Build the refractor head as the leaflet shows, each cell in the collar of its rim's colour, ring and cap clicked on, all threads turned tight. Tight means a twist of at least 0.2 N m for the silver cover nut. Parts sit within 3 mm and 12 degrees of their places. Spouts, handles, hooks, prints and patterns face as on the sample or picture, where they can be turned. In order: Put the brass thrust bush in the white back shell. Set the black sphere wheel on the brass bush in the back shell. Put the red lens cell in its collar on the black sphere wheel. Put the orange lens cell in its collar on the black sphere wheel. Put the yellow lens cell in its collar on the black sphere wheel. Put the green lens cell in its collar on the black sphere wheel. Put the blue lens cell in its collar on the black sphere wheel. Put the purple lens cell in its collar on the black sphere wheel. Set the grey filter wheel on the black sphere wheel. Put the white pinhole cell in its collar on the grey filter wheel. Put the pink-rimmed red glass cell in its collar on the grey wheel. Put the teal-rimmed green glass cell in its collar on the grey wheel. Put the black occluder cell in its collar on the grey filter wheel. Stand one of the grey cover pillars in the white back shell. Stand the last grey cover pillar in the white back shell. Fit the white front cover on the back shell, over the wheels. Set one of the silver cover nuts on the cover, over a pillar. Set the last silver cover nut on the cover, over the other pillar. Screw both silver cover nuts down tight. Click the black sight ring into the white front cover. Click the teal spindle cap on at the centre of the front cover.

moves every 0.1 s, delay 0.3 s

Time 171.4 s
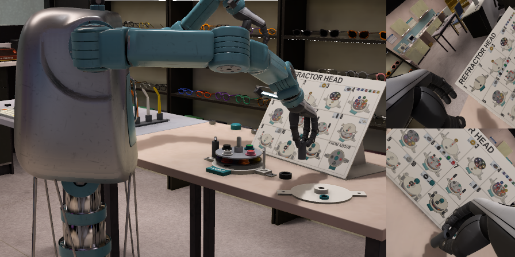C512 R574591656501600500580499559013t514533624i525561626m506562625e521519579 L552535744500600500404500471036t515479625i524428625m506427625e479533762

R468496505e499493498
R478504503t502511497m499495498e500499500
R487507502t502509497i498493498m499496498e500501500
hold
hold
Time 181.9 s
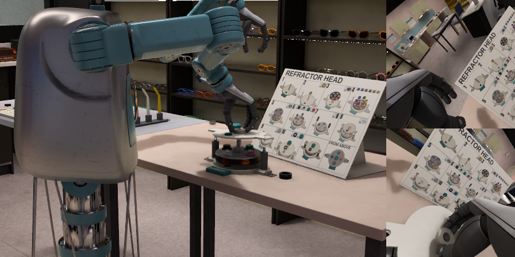C512 R536588677500600499597500524029t515523624i524566625m506567625e518514602 L552535744499600500404500471036t515479625i524428625m506427625e479534762

R500505500506502501500
R500508499
R500508500i499488497m500493498
R500505500
hold
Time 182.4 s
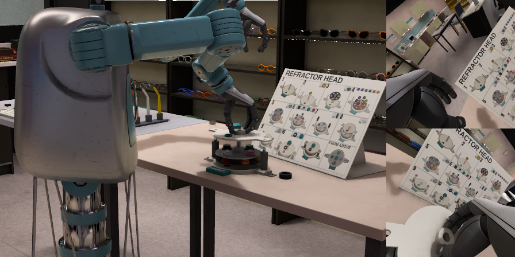C512 R536590677499600505597500523029t515523624i524566625m506567625e519516600 L552535744500600500404500471036t515479625i524428625m506427625e479533762

hold
R500500500
R500501500
R500505500
R500508500501500500500
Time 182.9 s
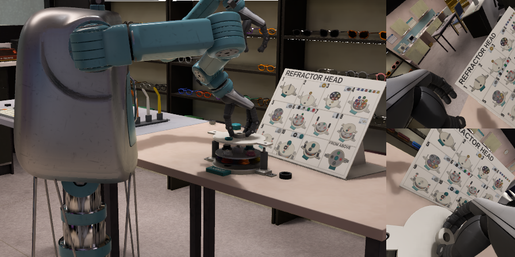C512 R536592677499600505597499522028t514523624i525566626m507567625e519517601 L552535744500600500404500471036t515479625i524428625m506427625e479533762

R500508500
R501506500
hold
hold
hold
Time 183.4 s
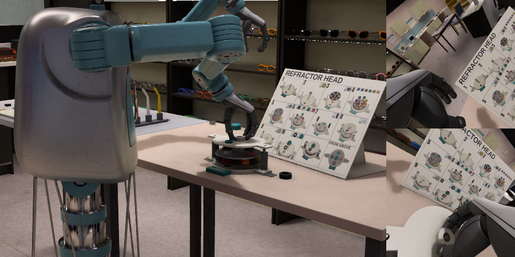C512 R536594677500600506597499522028t514523624i524565626m507567625e519519601 L552535744500600500404500471036t515479625i524428625m506427625e479533762

R500498500
R500492499t504520495
R500492500
hold
hold
hold
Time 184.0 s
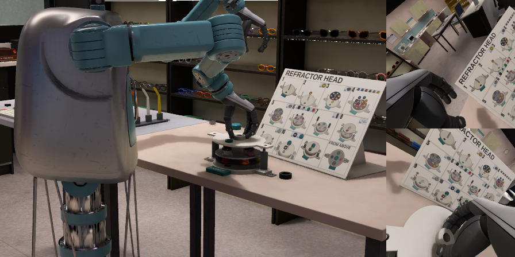C512 R536592677499600505597499522028t515523624i525565626m507567625e519518600 L552535744500600500404500471036t515479625i524428625m506427625e479533762

R500500500499501499500
R500500500499502499500
R500501500499502499500e500508503
R500502500499502499500e500510502
R500502500e500507501
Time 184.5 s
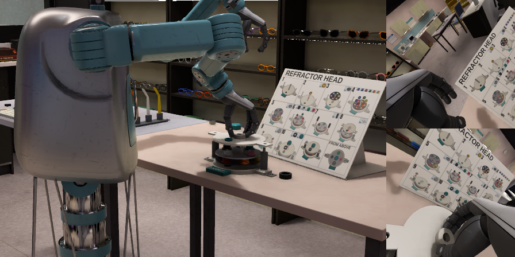C512 R536592677500600505598499521028t515523624i525565626m507567625e519518601 L552535744500600500404500471036t515479625i524428625m506427625e479533762

hold
hold
hold
R499504500
R499508500500500501500
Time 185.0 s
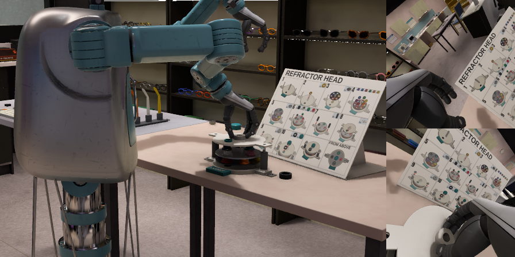C512 R536593677501600504598498519028t515523624i525565626m507567625e519521601 L552535744500600500404500471036t515479625i524428625m506427625e479533762

R499507500
hold
Ri497488496
hold
R500500500
R500503500
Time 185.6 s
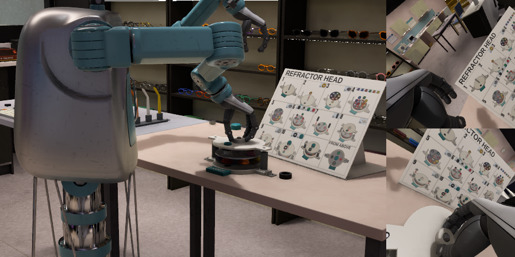C512 R536595677500600504598499519028t515523624i524565626m507567625e519522601 L552535744500600500404500471036t515479625i524428625m506427625e479533762

R500507500t502515497i499491497m500495499e500510500
R500506500t501505499i500497499m500498499e500510500
Rt500499500i500501500m500501500
Rt500499500i500501500m500501500
Rt500499500i500502500m500502500
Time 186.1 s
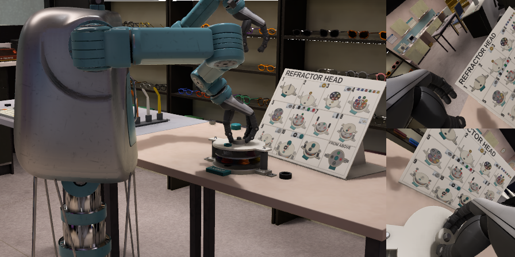C512 R536597677501600504598499520029t515523624i523566625m507567625e519524601 L552535744500600500404500471036t515479625i524428625m506427625e479533762

Rt500498500i500502500m500503500
Rt500495500i499507500m500507500
Rt501494500i500509500m500507500
Rt501497500i500507500
Rt501500500m500503500
Rt500501500
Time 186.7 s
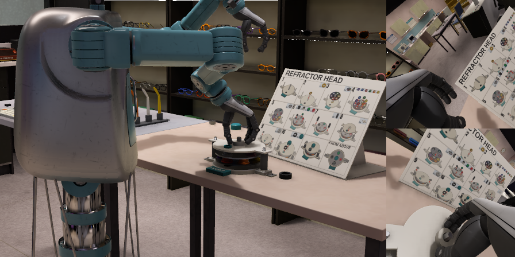C512 R536597677501600504598499519042t515517624i523573626m507574625e519525601 L552535744500600500404500471036t515479625i524428625m506427625e479533762

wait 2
R500489499 L501508506t500499500i500501500m500501500
R500479498 L502518513500499500500
R502474493500498500500 L503530521500497500500
R505477484499495500500 L504538527500497500500
R509485470499490500500 L504543530500497500500
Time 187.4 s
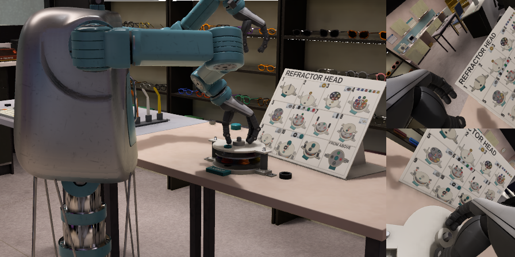C512 R536596677500600504598499519046t515516624i524577626m507577625e519524601 L552536745500600500404500471036t515479625i524428625m506428625e479534763

R512495458499486500500e503488448 L505544530500497499500
R514499450499484500500e499490440 L505545531500497499500
R514499448499483500500e494493438 L505544531500497500500
R514500447499482500500e488494437 L505544531500497500500
R515500446499483500500e483494441 L505544531500496500500
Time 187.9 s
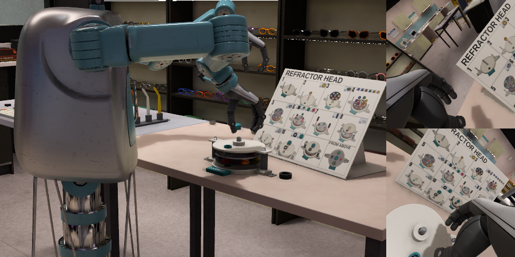C512 R540587662500600503594499535046t515516624i524577626m507577625e521516578 L555558760500600500406500466035t515478625i524428625m506428625e468544767

R515499446499483500500e479493446 L504544532501496499500
R515500446499483500500e477492453 L504545531501497499500
R515500447499482500500 L505544531500497500500
R514500449499483500500 L505543529500497500500
R513499456499485500500 L504536525501497499500
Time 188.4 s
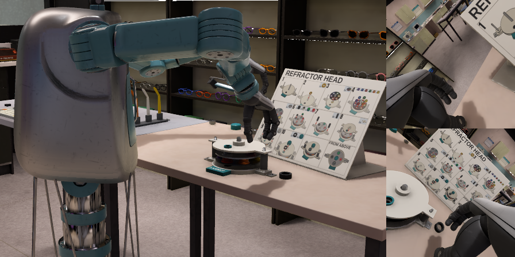C512 R548586633500600501578499563046t515516624i524577626m507577625e511513548 L557582777500600500408500460034t515478625i524428625m506428625e464550767

R511499464499488500500 L502530520
R507499475500491500500 L502521514500498500500
R504500485500494500500 L502513509
R502500493 L501505504
hold
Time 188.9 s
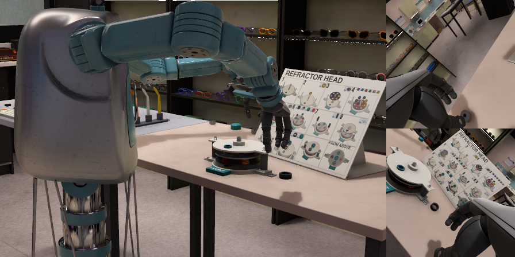C512 R554586610500600500559499581046t515516624i524577626m507577625e501513534 L559602791500600500410500456034t515478625i524428625m506428625e467555764

hold
L500500500
L500501500
L500508500
L500516500501500500500
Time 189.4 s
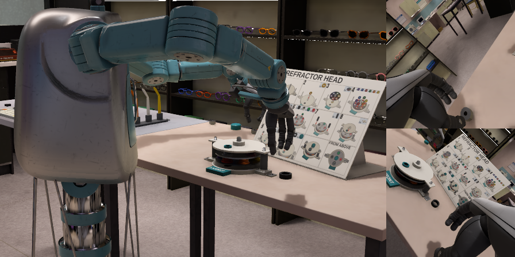C512 R555586607500600500556499583046t515516624i524577626m507577625e500513533 L560604792500600500411500455034t515478625i524428625m506428625e468555763

L500521500
L500521499t500497500i500502500m500503500
L500517500t500495500i500504500m500505500
L500511500t500495500i500504500
L500505500t500495500i500504500m500505500
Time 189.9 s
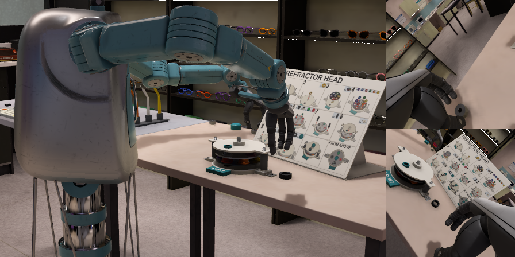C512 R555586607500600500556500583046t515516624i524577626m507577625e500513533 L560612792500600501411500455034t515477625i524429625m506429625e469558761

Lt500495500i500504500m500505500
L500500500t500495500i500504500m500505500
Lt500498500i500504500m500505500
Li499500500m500501499
Lt500491497i499503499m500503498
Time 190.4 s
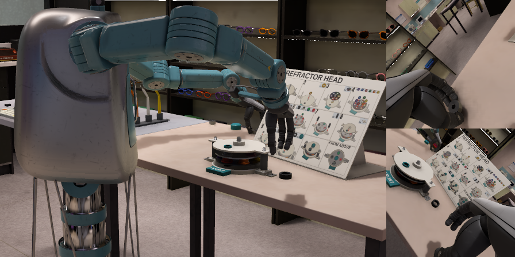C512 R555586607500600500556500583046t515516624i524577626m507577625e500513533 L560615792500600501411500455021t516471625i524435625m506436626e469559760

Lt501483495i499506498m500506497
Lt502479493i499509497m500509496
L500498500m500510496
L500489500
L499480499t501482494
L496476493
